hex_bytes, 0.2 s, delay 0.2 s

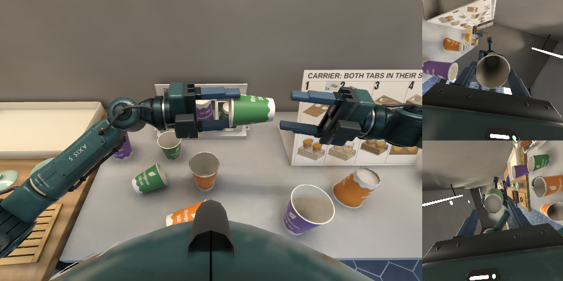R 162 261 307, -98 -1 20, -1 100 -1, 66. L 43 262 315, 100 0 8, 0 -100 1, 68. Base. Head 0 49. Camera 553, 0 75 66, 100 0 0

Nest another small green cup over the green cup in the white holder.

7DD8168CC7D28568136E780080080080080080062F800800800800800
